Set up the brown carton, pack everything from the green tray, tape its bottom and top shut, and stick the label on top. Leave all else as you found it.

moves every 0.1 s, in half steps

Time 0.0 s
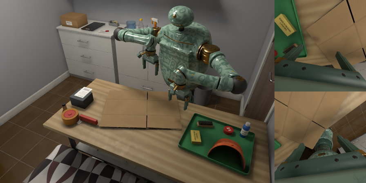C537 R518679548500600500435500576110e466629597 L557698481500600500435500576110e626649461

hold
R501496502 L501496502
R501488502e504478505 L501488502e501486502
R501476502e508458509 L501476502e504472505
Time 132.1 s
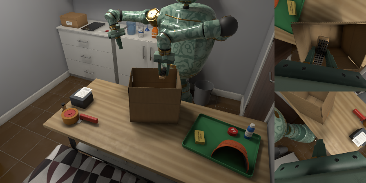C537 R469646571526591466421500439000e461614659 L532652497501600500404501528033e598578477

L419560533500468503500
L448592522500476503500
L474616509500484503500
L488630505500490503500
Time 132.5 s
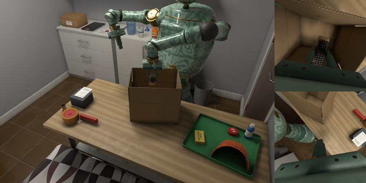C537 R469646571526591466421500439000e461614659 L519670502501600500400501509033e582587481

L496636501500496503500
L498638501
L503640500
L503636500
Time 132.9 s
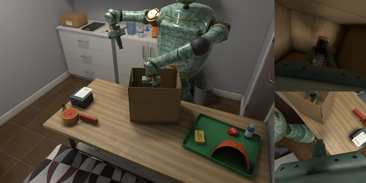C537 R469646571526591466421500439000e461614659 L518699503501600500400501506033e576606482

L503626500
L502610499
L502584499500502503500
L503560500500502503512e508558509
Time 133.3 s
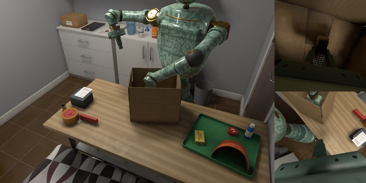C537 R469646571526591466421500439000e461614659 L518722503501600500400501506033e573624486

L504532499e510538502
Le506516501
hold
L500500500
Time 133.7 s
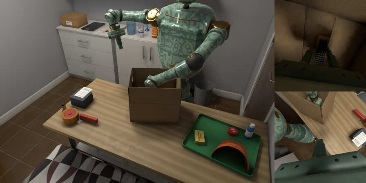C537 R469646571526591466421500439000e461613659 L518726503500600500400500507045e574629486

hold
hold
L501478502
L501450502
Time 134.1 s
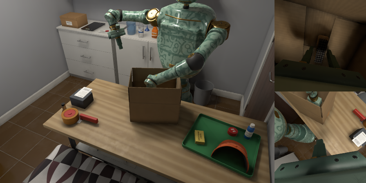C537 R469646571526591466421500439000e461614659 L518723503500600500400500507045e575627486

L502414499
L502386499
L503370497
L502364499500498497500
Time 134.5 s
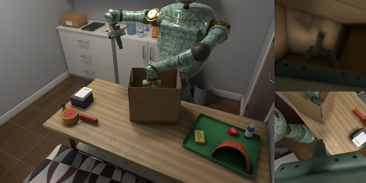C537 R469646571526591466421500439000e461614659 L518699502499600500400499507045e578611480

L504366499
L506364495
L511370491
L519378485499500498503
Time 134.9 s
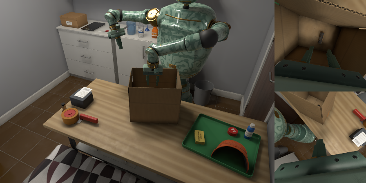C537 R469646571526591466421500439000e461614659 L520671501499600500400499507047e583593479

L533398470499502498500
L551420455499502498505
L571450436499502498500
L590472420497502500506
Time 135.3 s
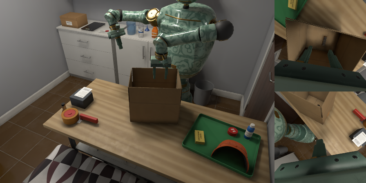C537 R469646571526591466421500439000e461614659 L532656490499600498400500508059e597582475

L599486413497502500500
L601494412497502500505
L596506413496502498500
L590520418496502498500
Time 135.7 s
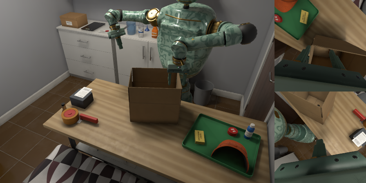C537 R469646571526591466421500439000e461613659 L553656471499600495400499510064e621584470

L584536423496502498500
L579552429496502498500
L573570434497502500500
L567586440497502500500
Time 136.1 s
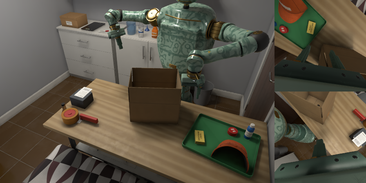C537 R469646571526591466421500439000e461614659 L569668456499600493401500511064e638594469

L561598445496502501500
L559606449496504501500
L554604453496504501500
L550598456496502501500
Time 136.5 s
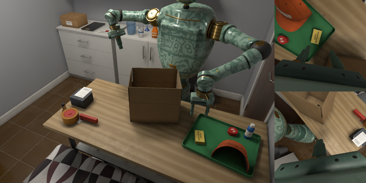C537 R469646571526591466421500439000e461614659 L581691445499600491401500513064e645605469

L537574467
L523546478497500500500
L510520490
hold
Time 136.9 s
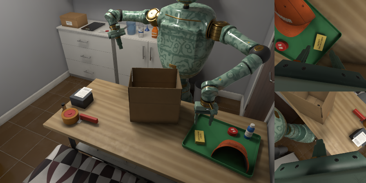C537 R469646571526591466421500439000e461614659 L586699441499599490401500513064e646611470

hold
L500500500
L500500500
L498510501e493498498
L498528501500502500500e486506496
L499556498e481522495
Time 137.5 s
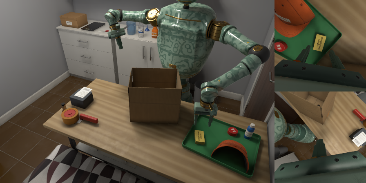C537 R469646571526591466421500439000e461614659 L585702441499599490401500514064e644611469

L499586498500504500500e469540494
L496592498e466544497
L499578498498502501500e467540498
L500564500
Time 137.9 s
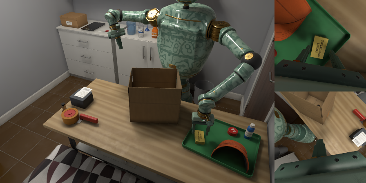C537 R469646571526591466421500439000e461614659 L585720441499599490401500516064e637620468

L500550500
L500534500
hold
L500502500
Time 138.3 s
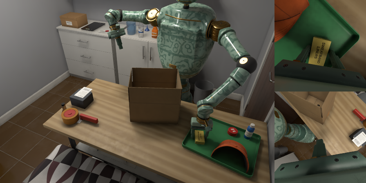C537 R469646571526591466421500439000e461614659 L585728441498599490401500516064e634624469

hold
L501500502500500500483
hold
hold
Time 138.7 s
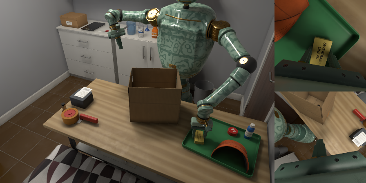C537 R469646571526591466421500439000e461614659 L585728441498599489401500516049e634624469

hold
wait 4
L500484500
L500464500
L497436503500502500500
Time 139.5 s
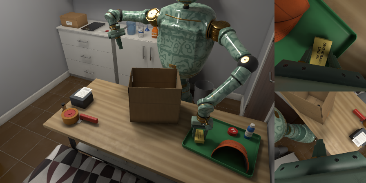C537 R469646571526591466421500439000e461614659 L585725441498599489401500516049e636622469

L492414506500506500500
L479398515500516500500
L465392526502526499500
L456388534502534499500e503446497
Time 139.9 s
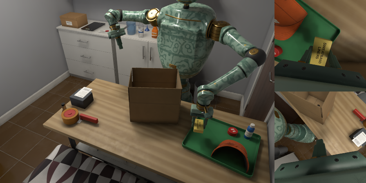C537 R469646571526591466421500439000e461614659 L581704444497599490404500527049e641613469

L451384538500538500500
L448382540500538500500
L448384540502538499500
L445388540500540497500
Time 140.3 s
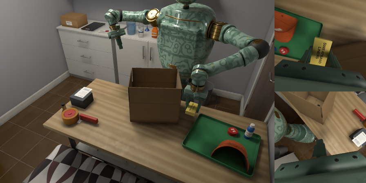C537 R469646571526591466421500439000e461614659 L570679452494599491415500552049e641602468

L442392543500540497500
L437404547502540499500
L431418552500540500500
L425434557500538500500
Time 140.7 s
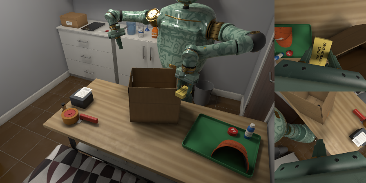C537 R469646571526591466421500439000e461614659 L556659462492599492434500575049e632592468

L417450563502538499500
L408470568500538500500e410470507
L404484572500538500500e402482511
L398494577500538500500
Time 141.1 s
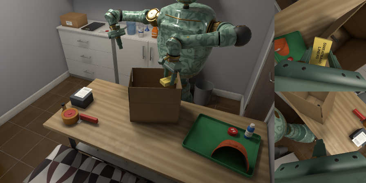C537 R469646571525591466421500439000e461614659 L537651476491599495458501591049e613586470

L394502579501536502500
L393506581501536502500
L394508579500538503500
L404520572500536503500
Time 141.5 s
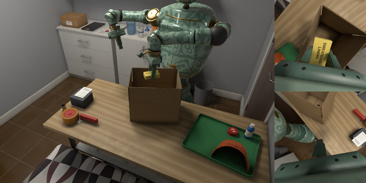C537 R469646571526591466421500439000e461614659 L514652494490600498484500599049e589589476

L418536560498530501500
L440568544498524501500
L463596528500518503500
L482618512501512502500
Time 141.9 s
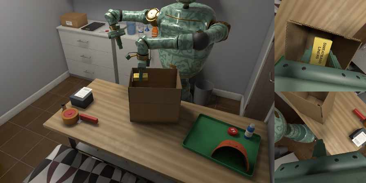C537 R469646571526591466421500439000e461614659 L501666504490600500503500600049e574599483

L493630504501508502500
L498634501500504503500
L500634500e493580514
L502634499
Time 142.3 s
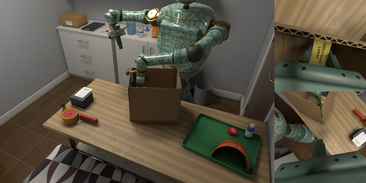C537 R469646571526591466421500439000e461614659 L499694505490599501507500600049e571617486

L500632497
L502620496
L503608497498500501500
L503580497
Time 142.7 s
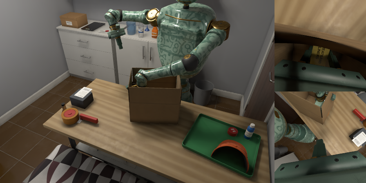C537 R469646571526591466421500439000e461614659 L499719505490600501507499600049e569634493

L505556496498500501512
L502530496
hold
L502502499
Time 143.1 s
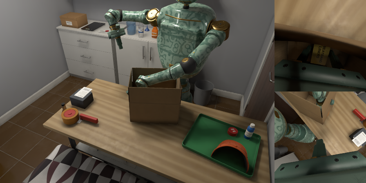C537 R469646571526591466421500439000e461614659 L499727505490599501507500600061e569639497

hold
hold
hold
L503478500
L503450500e504464473
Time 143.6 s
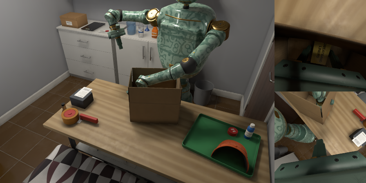C537 R469646571526591466421500439000e461614659 L500725505490599501507500600061e569638495

L502414499e506440464
L500386500e507424461
L503370500e506416464
L503366500502498499500
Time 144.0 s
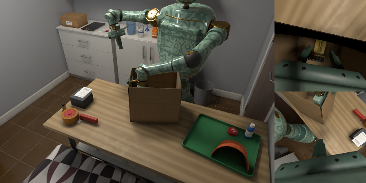C537 R469646571526591466421500439000e461614659 L500703505489599500507500600061e571623487

L504366499502496499500
L506364498500494500500
L512370495500490500500
L519376492500484500500
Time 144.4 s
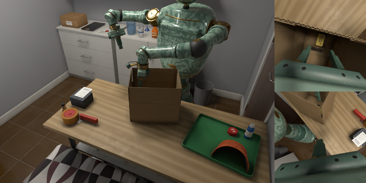C537 R469646571526591466421500439000e461614659 L501674504488599500503500600061e575605483

L540398482500474500500
L561420473498462501497
L587450461497446503500
L608470452495436504497
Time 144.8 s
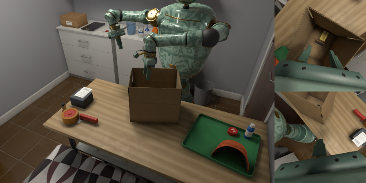C537 R469646571526591466421500439000e461614659 L513657499487599495475502597058e587590477

L623484448495428504500
L627490447497426505500
L629492445495424507500
L629494445495424504497
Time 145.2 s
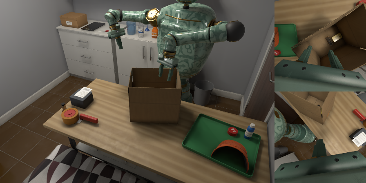C537 R469646571526591466421500439000e461614659 L539654487487598484429502571056e611581472

L629496448494426502500
L629500448494426502500
L627508450494430502500e613512508
L627516450494432502500e613544508
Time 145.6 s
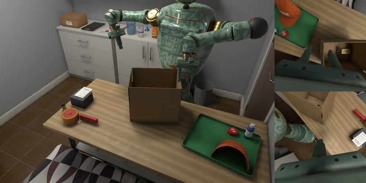C537 R469646571526591466421500439000e461614659 L566655476495597476403501525053e636580473

L624524449494434499500e611566509
L621534452493438498500e602574517
L620542453495440497500e597580526
L618548454495442497500e589576535
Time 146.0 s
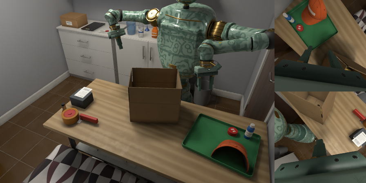C537 R469646571526591466421500439000e461614659 L592662466507596472402501479053e659596476

L620554453493444495500e583564543
L622558453493444495500e572556549
L621558455495444494500
L618556454495444494500
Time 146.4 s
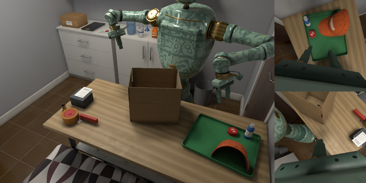C537 R469646571526591466421500439000e461614659 L617673456520595474419502442053e675608486

L621558455493444495500
L619556456493446495500
L616554458493448495500e523508525
L607550460495452497500e514500514
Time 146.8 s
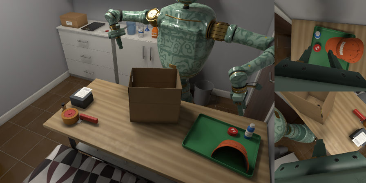C537 R469646571526591466421500439000e461614659 L642685447532593482448501415053e682612494

L582538471496462495500
L553524482497476497500
L525510490
L510502497499496498500
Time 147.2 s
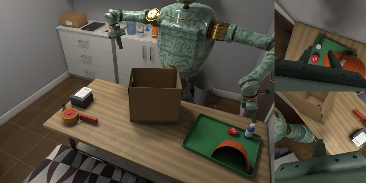C537 R469646571526591466421500439000e461614659 L654691442536592487465500406053e683612495

hold
hold
L504518499
L510542497
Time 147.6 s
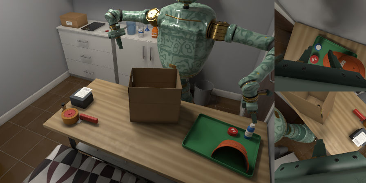C537 R469646571526591466421500439000e461614659 L655692442537592487466500406053e682612494

L519570495
L521590493
L517586496
L512570498e474514478
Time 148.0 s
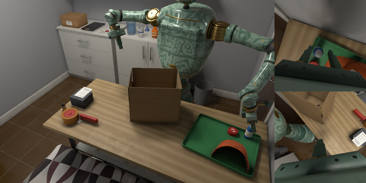C537 R469646571526591466421500439000e461614659 L658710441537592487466501406053e676613488

L506556501e479516484
L501544502
L500524500
hold
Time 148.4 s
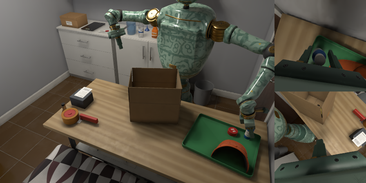C537 R469646571526591466421500439000e461614659 L659719441537592487466500406053e672616484

hold
L498498501498500501478
hold
L500500500
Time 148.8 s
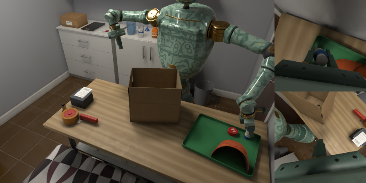C537 R469646571526591466421500439000e461614659 L659719441537592486466499406035e672616484

hold
hold
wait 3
L501482502
L500462500500502500500
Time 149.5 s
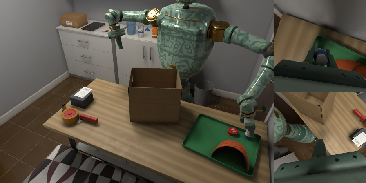C537 R469646571526591466421500439000e461614659 L659717441537592486466499406035e673615485

L491436502500506500500
L478416505500512500500
L451408512500528500500
L422410518502546499500
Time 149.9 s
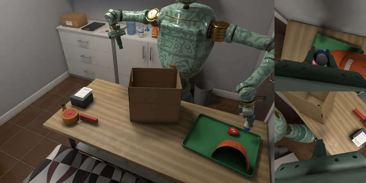C537 R469646571526591466421500439000e461614659 L652699443534592480451499413035e681612492

L401416525502558499500
L391418528500562500500
L386418529500564500500
L385418530500568500500
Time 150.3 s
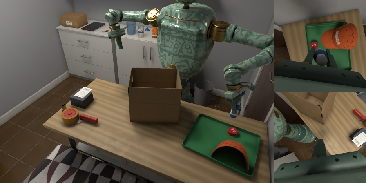C537 R469646571526591466421500439000e461614659 L628681448522592467417500444035e681611492

L385418530500568500500
L386418532500566500500
L385416533500566500500
L385418533501566502500
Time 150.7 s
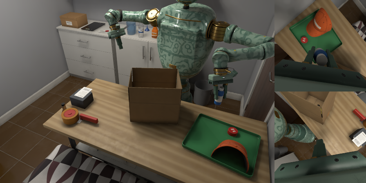C537 R469646571526591466421500439000e461614659 L604664455504592460401500490035e675609486

L385420533501566502500e441472453
L383422534500564500500e431462451
L382430536500558500500
L380442537500550500500
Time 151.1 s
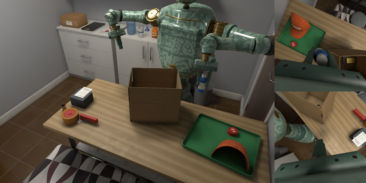C537 R469646571526591466421500439000e461614659 L579648462487592463406500534035e660602476

L376454538500542500500
L374466539501536502500
L371478542501528502500
L368490541501522502500
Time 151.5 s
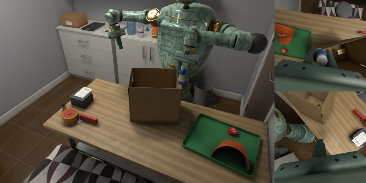C537 R469646571525591466421500439000e461614659 L552642471479592467417501556035e636596468

L365498541500516503500
L364502542498512501500
L364504542498510501500
L367506543500510503500
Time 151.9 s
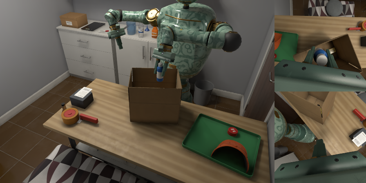C537 R469646571525591466421500439000e461614659 L523643480476592469422501563035e607593469

L370512540500512503500
L380522537500512503500
L406550531500514503500
L437584521500514503500
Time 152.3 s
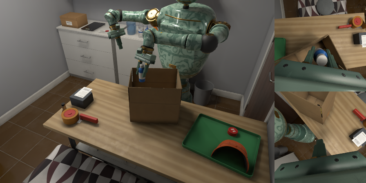C537 R469646571526591466421500439000e461614659 L500650487473592472429501571035e584598477

L465614511500514503500
L484632506500512503500
L494638502500508503500
L497642503501504502500
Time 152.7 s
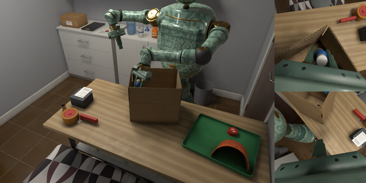C537 R469646571526591466421500439000e461614659 L496678488471592474435500576035e580616479

L498642501
L503640500
L503630500
L503614500500500503500
